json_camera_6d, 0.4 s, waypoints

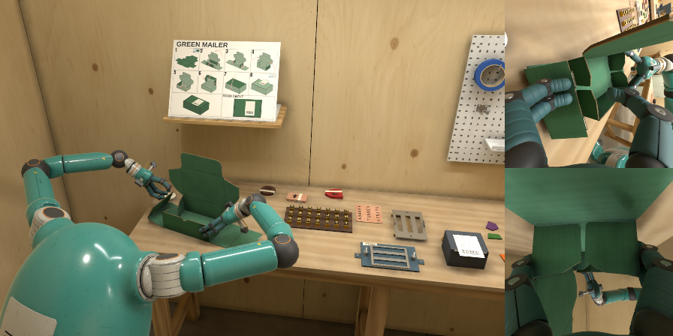R -143 206 1724, -66 35 66, -50 44 -74, 126, tips 0 -84 139, 12 69 146, -12 71 146. L -335 103 1817, 79 59 14, 43 -38 -82, 45, tips 0 32 130, 12 -31 131, -12 -30 130. Base. Camera 1863, -2 -88 -47
{"right": {"position": [-0.143, 0.206, 1.724], "rotation": [0.552, 0.826, 0.113, -0.505, 0.439, -0.743], "gripper": 0.126, "thumb": [0.000, -0.084, 0.139], "index": [0.012, 0.069, 0.146], "middle": [-0.012, 0.071, 0.146]}, "left": {"position": [-0.335, 0.103, 1.817], "rotation": [0.431, -0.709, 0.559, 0.427, -0.385, -0.818], "gripper": 0.045, "thumb": [0.000, 0.032, 0.130], "index": [0.012, -0.031, 0.131], "middle": [-0.012, -0.030, 0.130]}, "base": [0.000, 0.000, 0.000]}

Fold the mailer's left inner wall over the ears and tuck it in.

{"right": {"position": [-0.144, 0.213, 1.728], "rotation": [0.556, 0.824, 0.107, -0.497, 0.433, -0.752], "gripper": 0.122, "thumb": [0.000, -0.061, 0.148], "index": [0.012, 0.045, 0.150], "middle": [-0.012, 0.062, 0.149]}, "left": {"position": [-0.392, 0.088, 1.832], "rotation": [0.448, -0.632, 0.632, 0.620, -0.289, -0.729], "gripper": 0.045, "thumb": [0.000, 0.032, 0.130], "index": [0.012, -0.030, 0.130], "middle": [-0.012, -0.030, 0.131]}, "base": [0.000, 0.000, 0.000]}
